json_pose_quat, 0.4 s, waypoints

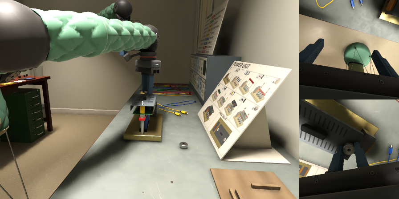R 802 80 949, 0 -1 -100, -62 78 0, 24. L 671 310 1091, 0 1 -100, 0 -100 -1, 110. Camera 841 -711 1107, -4 97 -24, 100 4 1
{"right": {"position": [0.802, 0.080, 0.949], "rotation": [0.003, 0.330, -0.944, 0.003], "gripper": 0.024}, "left": {"position": [0.671, 0.310, 1.091], "rotation": [0.005, -1.000, 0.000, 0.001], "gripper": 0.110}}

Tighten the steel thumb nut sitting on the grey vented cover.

{"right": {"position": [0.801, 0.080, 0.949], "rotation": [0.001, 0.187, -0.982, 0.003], "gripper": 0.021}}
